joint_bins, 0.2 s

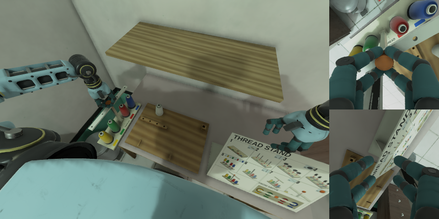R joints 79 82 -74 130 -88 95 24, 360 -300 335, 0 -1 -100, -91 -41 0, 29, tips 19 -23 131, 19 23 131, -19 23 131, -19 -23 131. L joints 48 93 -64 119 -95 75 -13, 362 402 235, 0 -1 -100, 77 -63 1, 2, tips 19 9 130, 19 -10 130, -19 -6 130, -19 7 130. Torso joints 844. Base. Head 18 58. Camera 118 21 730, 50 16 -85, 31 -95 0

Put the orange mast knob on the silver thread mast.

128 128 128 128 128 128 128 68 128 128 128 128 128 128 128 128 128 128 128 128 125 128 131 128 128 129 44 0 128 128 128 128 128 128 128 128 128 128 128 128 128 128 128 128 128 128
